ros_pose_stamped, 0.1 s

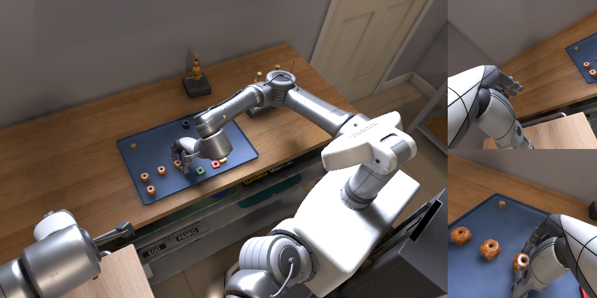R 554 126 14, 8 33 -94, 97 -22 0, 15, tips 16 29 123, 18 72 124, 7 47 80, -11 44 71. L 359 505 324, 0 0 -100, -100 0 0, 104, tips 9 10 133, 25 -112 135, 6 -113 135, -11 -113 131. Camera 33 485 967, 39 -45 -80, -69 -72 6
right_pose: {position: {x: 0.5539, y: 0.1255, z: 0.0142}, orientation: {x: -0.771, y: -0.613, z: -0.136, w: 0.109}}
right_gripper: {position: 0.0146}
right_thumb: {thumb_x: 0.0161, thumb_y: 0.0288, thumb_z: 0.1226}
right_index: {index_x: 0.0176, index_y: 0.0723, index_z: 0.1241}
right_middle: {middle_x: 0.0069, middle_y: 0.0469, middle_z: 0.0802}
right_ring: {ring_x: -0.0107, ring_y: 0.0438, ring_z: 0.0709}
left_pose: {position: {x: 0.3595, y: 0.5049, z: 0.3238}, orientation: {x: 0.707, y: -0.707, z: 0.000, w: 0.001}}
left_gripper: {position: 0.1037}
left_thumb: {thumb_x: 0.0088, thumb_y: 0.0100, thumb_z: 0.1331}
left_index: {index_x: 0.0249, index_y: -0.1125, index_z: 0.1348}
left_middle: {middle_x: 0.0065, middle_y: -0.1126, middle_z: 0.1353}
left_ring: {ring_x: -0.0113, ring_y: -0.1133, ring_z: 0.1313}

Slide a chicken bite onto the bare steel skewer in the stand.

right_pose: {position: {x: 0.5539, y: 0.1253, z: 0.0202}, orientation: {x: -0.771, y: -0.613, z: -0.136, w: 0.109}}
right_gripper: {position: 0.0000}
right_thumb: {thumb_x: 0.0160, thumb_y: 0.0328, thumb_z: 0.1207}
right_index: {index_x: 0.0178, index_y: 0.0685, index_z: 0.1221}
right_middle: {middle_x: 0.0069, middle_y: 0.0469, middle_z: 0.0762}
right_ring: {ring_x: -0.0107, ring_y: 0.0438, ring_z: 0.0679}
left_pose: {position: {x: 0.3596, y: 0.5050, z: 0.3237}, orientation: {x: 0.707, y: -0.707, z: -0.001, w: 0.001}}
